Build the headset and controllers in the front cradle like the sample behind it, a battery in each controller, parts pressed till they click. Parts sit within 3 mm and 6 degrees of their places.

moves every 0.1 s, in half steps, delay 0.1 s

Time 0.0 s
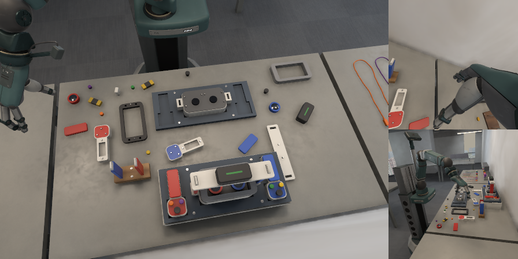C567 R403640322499600501456500410096t515488623i521606624m504606625e453577428

hold
Rm500498500
Ri498500500m500481499
Ri496500500m500456485
Ri495500500m501444462
Rm502458456
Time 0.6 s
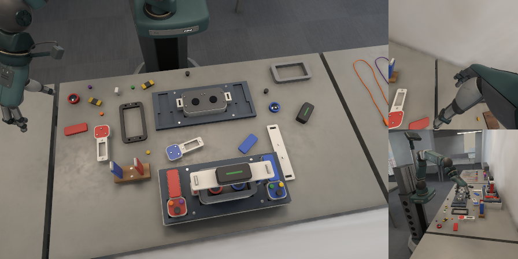C567 R403640322499600501456500410076t515488623i517605624m505553601e453577428

Ri498500500m502481468
hold
Rm501499493
Rt500501500i499499500m500500495
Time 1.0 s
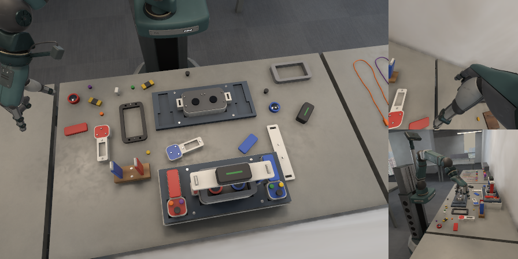C567 R403640322499600501456500410071t515488623i516605624m506543577e453577428

R498506510500502500500t500511501i499489501
R491516527t500514501
R486536544500506500500t500508501i500493501
R483556558500508500500t500515501i501485501m500500498
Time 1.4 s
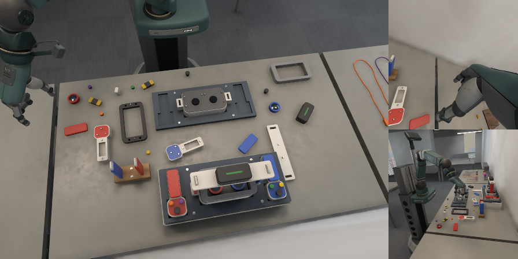C567 R402644327499600500454500411054t515500624i515595625m506544574e453576431

R478578569499510502500t500505500i500494500m500499500
R475592578499510502500t501518500i501483500m500500499
R473600582500512500500t500501500i500499500m500500501
R473602582502512501500t500496500i500504500
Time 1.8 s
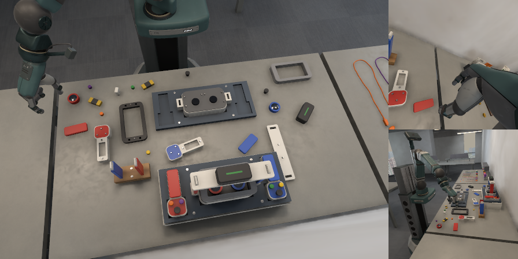C567 R396665345499600500446499416036t516512625i516582626m506543574e454574437

R473604582502512501500
R474604580499512502500
R473600576499512502500
R476592570500512500500
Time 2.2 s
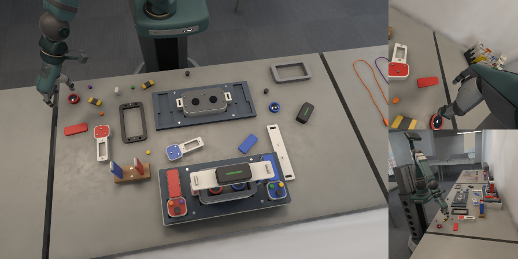C567 R392684359498600500440498420046t516505625i515588626m506543574e450575436

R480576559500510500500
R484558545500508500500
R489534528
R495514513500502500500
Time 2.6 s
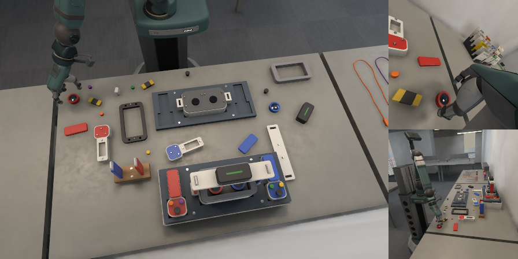C567 R389697368497600500435498424046t516504625i515588626m506543574e445577434

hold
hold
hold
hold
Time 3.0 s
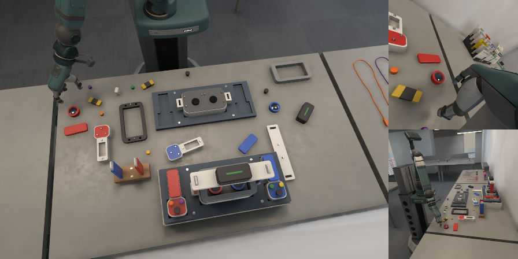C567 R389697369497600500434498425046t516504625i515588626m506543574e444577434

hold
R502498486500498500500
R504496469500494500500
R508496454500492500500
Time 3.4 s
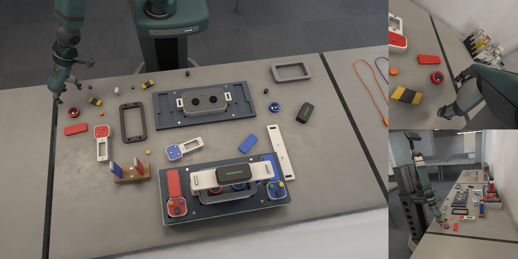C567 R389697366497600500436498423046t516504625i515588626m506543574e444577433

R511500446500490500500
R510504448500492500500
R508506458500494500500
R505504476500496500500
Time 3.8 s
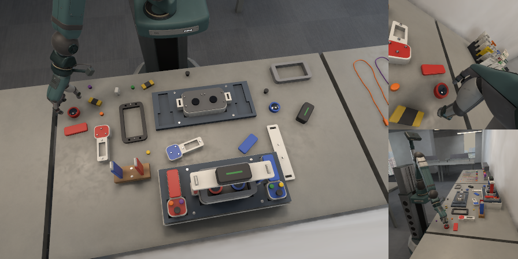C567 R391697356498600500441499420046t516504625i515588626m506543574e443580428

R504502491
hold
hold
R500502496t500503500i500496500
R501508492
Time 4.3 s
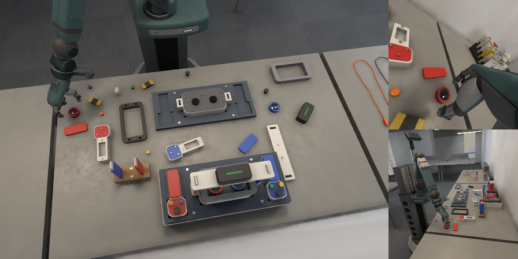C567 R391697354498600500441499419046t516504625i515588626m506543574e443581427

R501516492
R502522496t500503500i500496500
R502522501
R502520501t500503500
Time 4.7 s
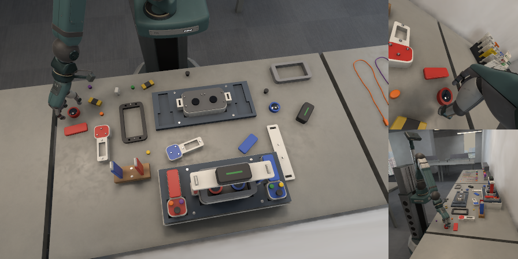C567 R391701353498600500441499419040t516508625i515583626m506543574e441582425

R500514500499500502500
Rt500503500
R500500500500500500500t500502500i500496500
R500498500t500510499i501488499m500500498
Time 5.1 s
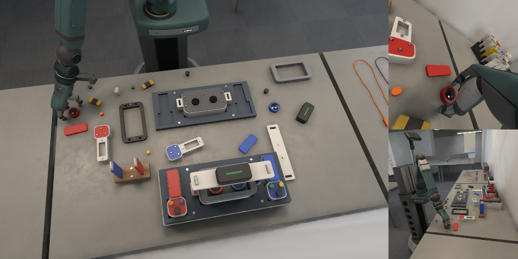C567 R392703353497600500442498419037t516511625i515582626m506543574e441583424

Rt500503500i500496500m500500499
Rt499503500i499496500m500500501
Rt499503500i499496500m500500501
R500502500
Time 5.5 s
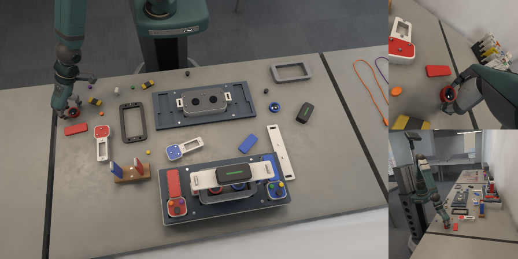C567 R392703353497600500441498419028t515515625i515575626m506543574e441583424

Rt500505500i500494500
Rt500501500i500499500
Rt501504499i501496499
Rt501508499i501492498m500500497
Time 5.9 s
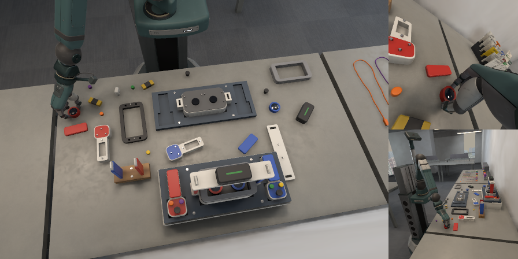C567 R391703353497600500441498419024t515518624i515571625m506543574e441583424

Rt501511498i501489497
Ri501490498m500500497
Rt501511498i501490498m500500497
Rm500500497
Rm500500497
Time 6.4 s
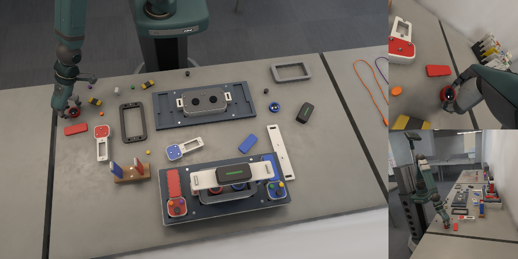C567 R392703353498600500441498419022t515519624i515570625m506543570e441583423

hold
R502498501m500500497
R508488501500498500500
R521478502500496500500
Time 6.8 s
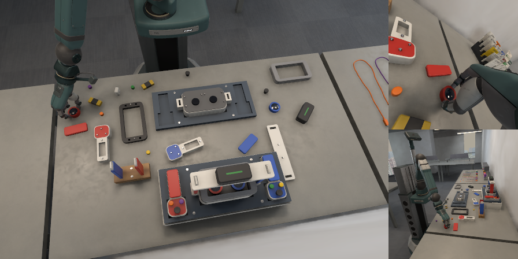C567 R392703353497600500442498419022t515519624i515570625m506544566e441583424

R544472503500492500500t500510499m500501497
R570470503500488500500
R595470504500484500500
R614470506500480500500
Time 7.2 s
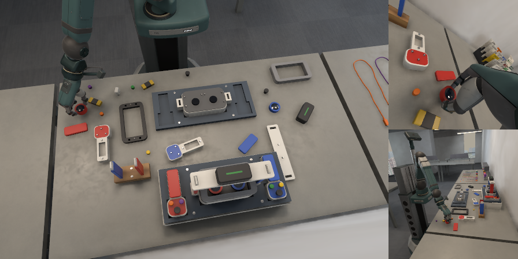C567 R405696354497600499449498414023t515519624i515570625m506544563e449577429

R623472505500476500500
R626476504501474498500
R630478505501472498500
R632480504501470498500
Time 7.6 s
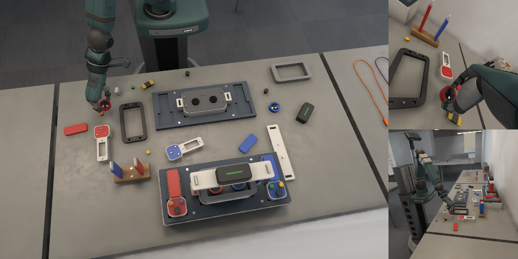C567 R434690356497600499468498405023t515519624i515570625m506544563e460572438

R632480504501468498500
R632482504501468498500
R634484505501468498500
R634486505501466498500
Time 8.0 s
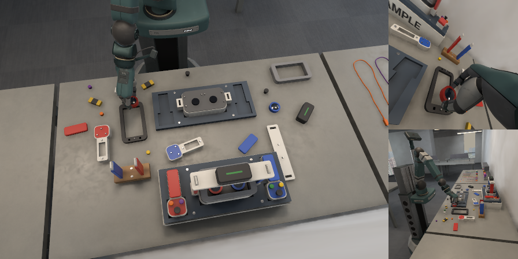C567 R457687357497600499488498401023t515519624i515570625m506544563e468570445

R635486503501466498500
R636488506499464497500
R638490507499464497500
R635492508501466498500
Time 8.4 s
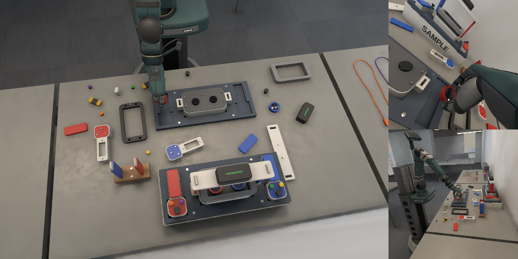C567 R483685358497600498513498401023t515519624i515570625m506544563e472569448

R625496506501468498500
R610502506501472498500
R583512504499480497500
R557518504499488497500
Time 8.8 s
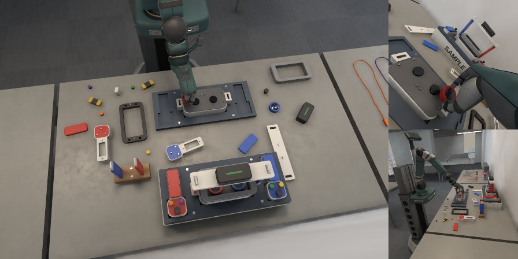C567 R504685359498600497532498405023t515519624i515570625m506544563e475570446

R532514502501494498500
hold
hold
hold
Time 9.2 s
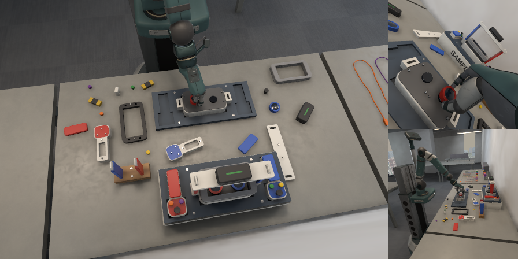C567 R508687359498600498534498406023t515519624i515570625m506544563e477570443

hold
hold
R500504500
R499508502500498500500
R499510502
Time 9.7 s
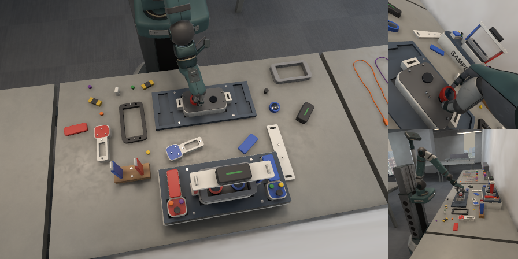C567 R508688360498600497534498406023t515519624i515570625m506544563e477570443

R499508502
R500508500500500500500
R500508500
R498508499
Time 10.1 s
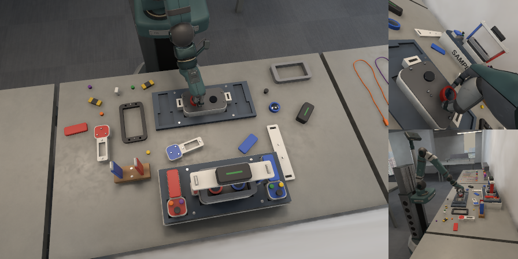C567 R508690360498600497535498406023t515519624i515570625m506544563e477571441

R498508499
hold
R500502500
hold
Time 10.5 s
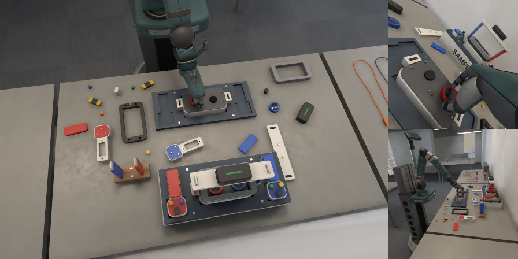C567 R508691360498600497535498406023t515519625i515570625m506544563e478571441

hold
R500500500t501505499i501495499
Rt500499500i500499500
Rt500498500i500502500
R500498500t500496500i500504500
R500494500t500494500i500508500m500499503
R500490500t500496500i500507500m500500506
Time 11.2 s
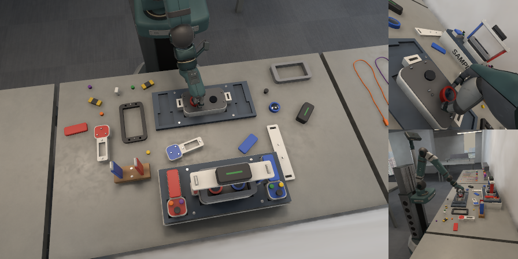C567 R508690360498600497535498406029t515515624i515574625m506544564e477571441

R499486502t500499500m500498507
R497482507502500501500m500500506
R491484522507500503500m500500505
R487488536514500503500m500501504
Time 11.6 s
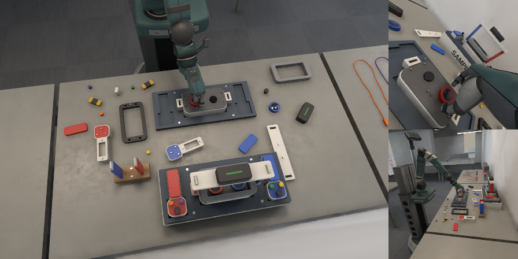C567 R507687363497600501535502406032t515514624i515579625m506543572e476570445

R488494534514502503500
R490500524510502502500
R495506511506500502500
R498512504
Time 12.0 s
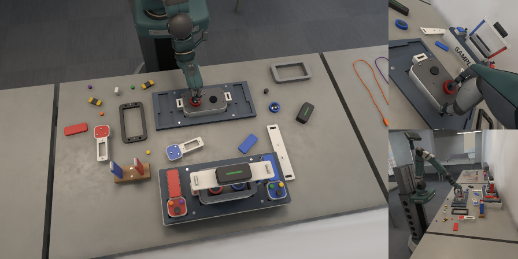C567 R505687368495600507534508406032t515514624i515579625m506544574e475569449

R498522504
R497536507
R496544509i500502501
R494544510
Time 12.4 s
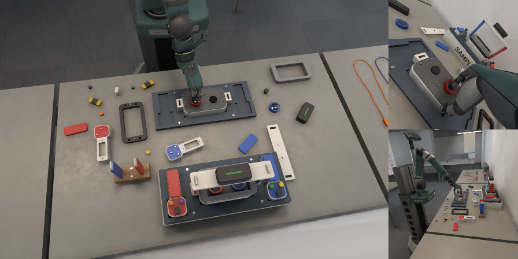C567 R505688367497600503534504406031t515514624i515577624m506544574e475569447

R494532509i501504502
R496516505
R497502501
R499492497i501503502
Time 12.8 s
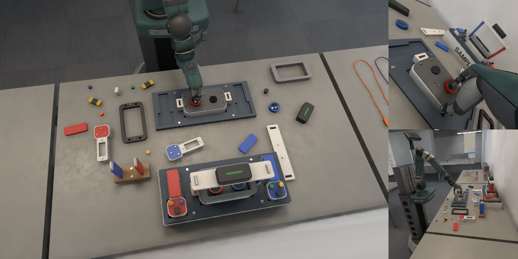C567 R505687368496600505534506406033t515514624i515579625m506544574e475569449

R504494484502500501500
R509500471493500497500
R512506466489500495500i500498499
R511508468489500495500
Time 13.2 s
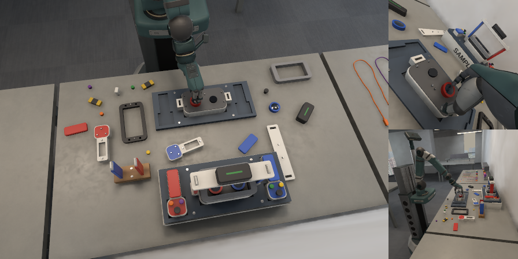C567 R507687363497600501534502406033t515514624i515581626m506544574e476570445

R506510481
R503514493
R501514498498500499500
R500512500
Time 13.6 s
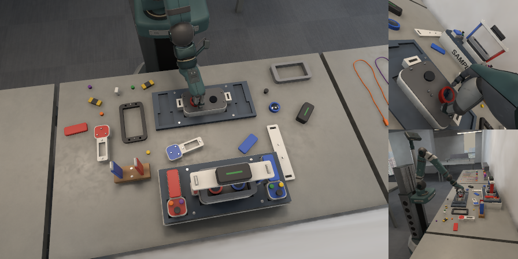C567 R508690360499600498534498406033t515514624i515579625m506544574e477571442

R500508500
hold
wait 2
Rt501505500i500495500
R500502500
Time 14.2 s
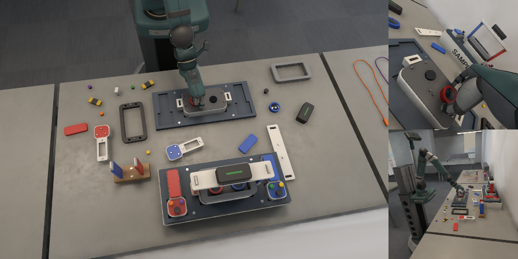C567 R508691360499600497534498406032t515514624i515579625m506544574e478571441

Rt500505500
Rt500504500i500495500
Rt500504500i500495500
Rt500499500i500495500
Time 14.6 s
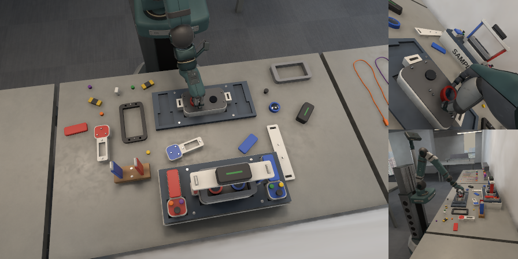C567 R508691360499600497534498406024t515519625i515573625m506544574e478571440

R498496499t500501500i500499500
R498494499t500506499i500495499m500500499
R500494500t501511498i501492498m500500497
Rt501512498i501490498
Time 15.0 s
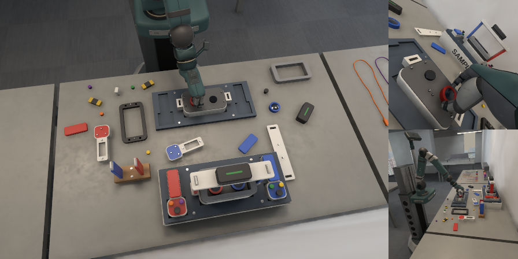C567 R508691360498600498534498406023t515519625i515572625m506544574e477571441

R500498500t500512498i501489498m500500497
Rm500500497
Rt500508499i500492499m500500498
R500502500t500503500i500497500m500500501
R500506500t500499500i500501500
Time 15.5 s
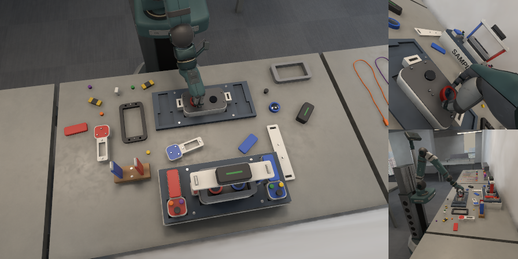C567 R508690360499600497534498406022t515520625i515571626m506544569e477571441

Rt501497500i501503500
R499500502t501495500i501505500
R502480501t500484499i500517499m500500502
R510460502500496500500t500487500i500515500m500500503
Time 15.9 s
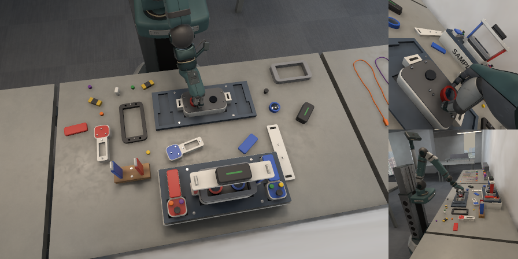C567 R508691360499600498534498406029t516516625i516576626m506544571e477571442

R540464501500490500500
R575480501500482500500t500498500i500503500
R606498500502476501500
R623506501500472500500
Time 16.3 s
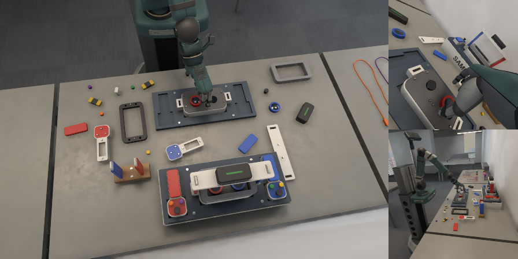C567 R518684360498600497543498410047t515505624i516589626m506544574e480571443

R630512504500472500500
R632516504501474498500
R633518507501476498500
R634520505499478497500
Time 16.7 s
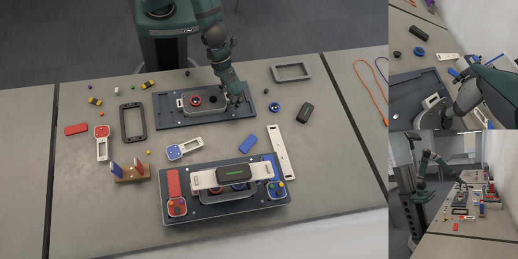C567 R544687360498600498559499419046t515505624i515589625m506544574e490575434

R631524506499480497500
R630526505501480498500
R619526505501482498500
R604526506499486497500
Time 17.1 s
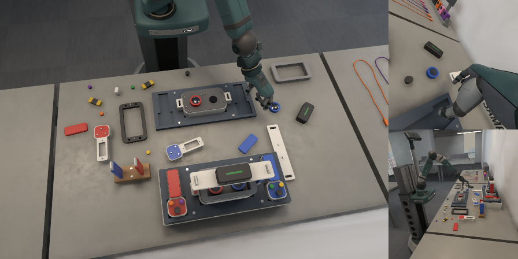C567 R571692360499600498571499429046t515505624i515589625m506544574e504583427

R580526505499490497500
R557524504501494498500
R531514504
R512504503
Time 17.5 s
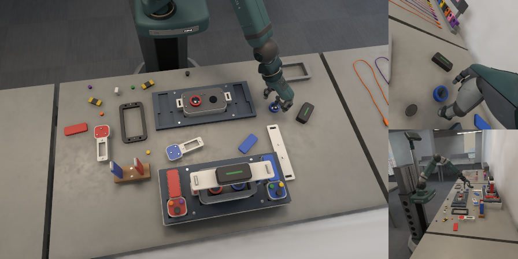C567 R586697361499600498575499434046t515505624i515589625m506544574e512589424

R502500501498498499500
hold
hold
R499514502t500505500i500495500
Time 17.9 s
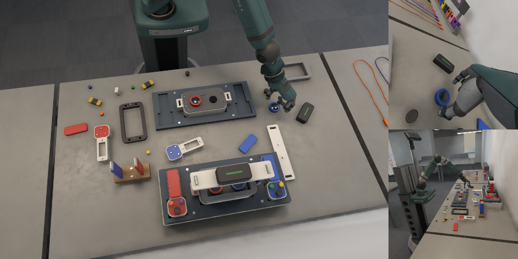C567 R586697361500600497576498434046t515505624i515589625m506544574e512589424

R499528502
R499532502t500505500i500495500
R499524502t500504500i500495500
R499514502t500504500i500495500
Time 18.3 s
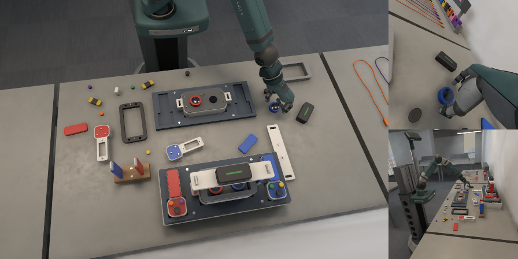C567 R586702361500600497576498434039t515510624i515584625m506544574e514591423

R500506500t500504500i500495500
Rt500503500i500495500
Rt500503500i500495500
Rt500504500i500495500
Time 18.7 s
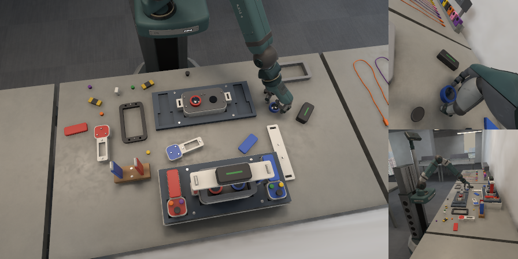C567 R586704361500600497576498434032t515514624i515577625m506544574e514592422

Rt500504500i500495500
Rt500504500i500495500
Rt500504500i500495500
Rt500504500i500495500
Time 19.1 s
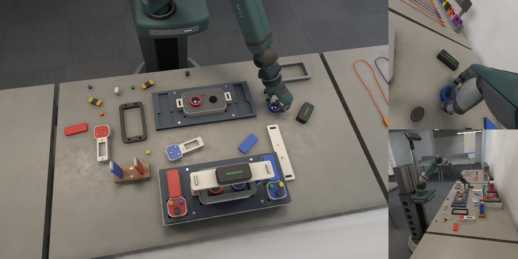C567 R586704361500600497576498434024t515518624i515571626m506544574e514592422

Rt500503499i500497499
Rt500507499i500493498m500500498
Rt501510498i501490497m500500497
Rm500500497
Rt501511498i501490498m500500497
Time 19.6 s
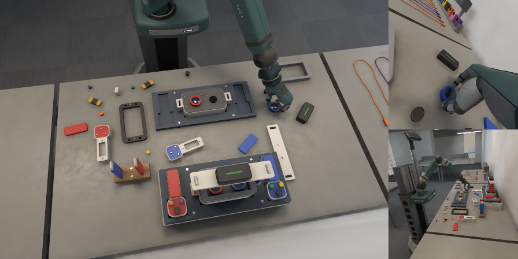C567 R586704361500600497576498434023t515519624i515570625m507544572e514592422

Rm500500497
Rm500500497
R498498499
R492486499500502500500t500510499m500500497
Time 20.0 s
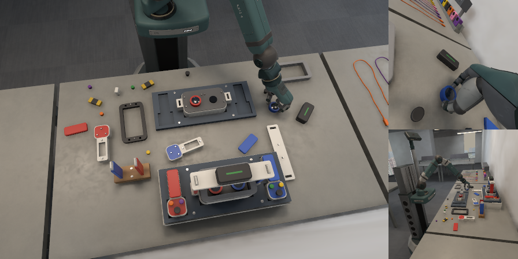C567 R586703361500600497575498434023t515519624i515570625m507544568e514592422

R482472501
R460462503500506500500
R435458501500510500500m500500497
R409456500500512500500
